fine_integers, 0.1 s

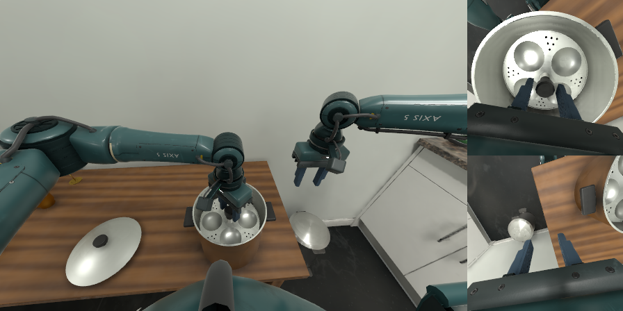R 402 -236 222, 1 1 -100, 4 100 1, 46. L 366 -14 157, 0 0 -100, 77 64 0, 42. Base. Camera 115 -6 551, 79 -6 -62, -7 -100 0
40156,-23637,22215,614,31339,126,4552,36605,-1377,15676,-13370,-28405,35,4162,0,0,0

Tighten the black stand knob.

40155,-23641,22234,615,31338,128,4552,36604,-1376,15676,-5833,-30854,43,4162,1,17,0
